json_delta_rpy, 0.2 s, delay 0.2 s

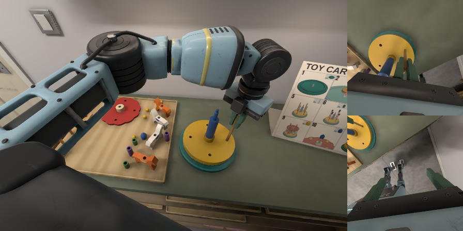R 300 -246 364, 0 0 -100, 0 -100 0, 110. L 529 -36 147, 0 0 -100, -49 -87 0, 9. Base. Head 23 46. Camera 176 31 490, 64 27 -72, 39 -92 0

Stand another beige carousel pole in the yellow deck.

{"left": {"position": {"x": -0.3, "y": 0.0, "z": 1.9}, "grip": 0.20}}
